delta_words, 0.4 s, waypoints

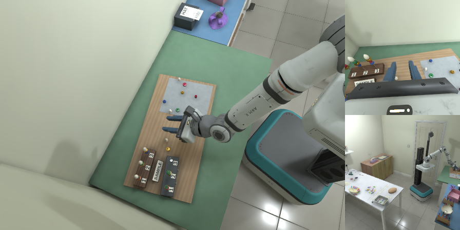R -53 780 298, -79 54 28, 34 0 94, 33. Camera 900, -4 92 39, 100 5 0

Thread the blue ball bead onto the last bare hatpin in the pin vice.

R left 12 down 53 away 136 cw 8
